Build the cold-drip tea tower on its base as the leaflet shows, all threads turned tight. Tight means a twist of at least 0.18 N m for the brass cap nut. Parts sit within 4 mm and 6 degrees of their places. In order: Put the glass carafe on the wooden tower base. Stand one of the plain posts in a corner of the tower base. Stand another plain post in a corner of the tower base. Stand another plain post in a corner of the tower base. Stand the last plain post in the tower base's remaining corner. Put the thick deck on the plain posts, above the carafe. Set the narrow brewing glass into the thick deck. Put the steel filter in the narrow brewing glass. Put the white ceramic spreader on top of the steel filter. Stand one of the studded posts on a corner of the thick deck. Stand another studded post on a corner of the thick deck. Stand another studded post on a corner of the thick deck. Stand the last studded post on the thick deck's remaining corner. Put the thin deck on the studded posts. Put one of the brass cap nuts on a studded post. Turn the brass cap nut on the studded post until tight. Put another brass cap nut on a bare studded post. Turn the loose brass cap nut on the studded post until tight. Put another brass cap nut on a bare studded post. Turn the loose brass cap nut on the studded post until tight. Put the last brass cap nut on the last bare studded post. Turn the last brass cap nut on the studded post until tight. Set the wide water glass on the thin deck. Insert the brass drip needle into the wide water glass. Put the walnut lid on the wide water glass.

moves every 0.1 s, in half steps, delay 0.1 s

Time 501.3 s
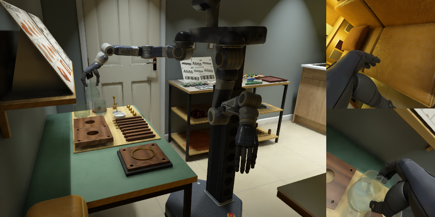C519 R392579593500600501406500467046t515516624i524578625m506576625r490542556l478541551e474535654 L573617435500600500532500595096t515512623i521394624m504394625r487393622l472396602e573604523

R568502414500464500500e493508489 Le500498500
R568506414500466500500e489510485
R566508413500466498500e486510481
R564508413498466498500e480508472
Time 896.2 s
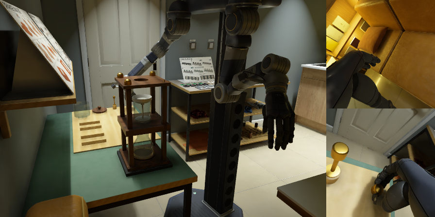C519 R436632652500600500496500600018t515530624i524563625m506563625r490540560l479539555e496529633 L584579408500600500521500598096t515512623i521394624m504394625r487393622l472396602e573566496

R502468498
R505450490500496500500
R508438473500490500500t500513496r500501499l500501498
R513438449500480500500e520458526
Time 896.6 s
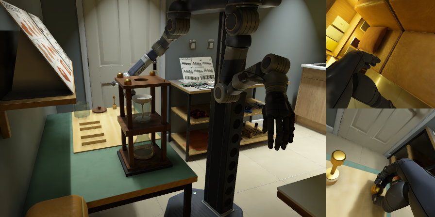C519 R437625651500600500494500600018t515530624i524563625m506563625r490541557l478541552e499523638 L584579408500600500521500598096t515512623i521394624m504394625r487393622l472396602e573566496

R517446425500472500500e514460521
R518452411500466500500m500493497r499502499e513466517
R518454407500464500500e507472513
R520454407500464500500e501472510
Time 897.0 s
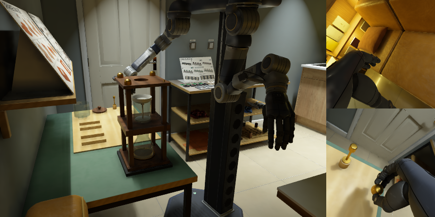C519 R439614637500600500475500597018t515530624i524563625m506563625r490542556l478541551e501516641 L584579408500600500521500598096t515512623i521394624m504394625r487393622l472396602e573566496

R520454407498464500500e493474505
R518452409498466500500
R518452409500466498500
R520454407500464500500e478482498
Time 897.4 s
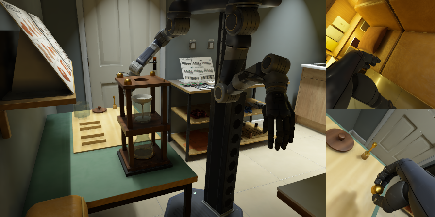C519 R443604616500600500450500587018t515530624i524563625m507563625r490543556l478541551e500511642 L584579408500600500521500598096t515512623i521394624m504394625r487393622l472396602e573566496

R520454407498464500500e472480496
R518454409500464500500e467490489
R518454409500464500500e461492485
R520454407498464500500e457492482
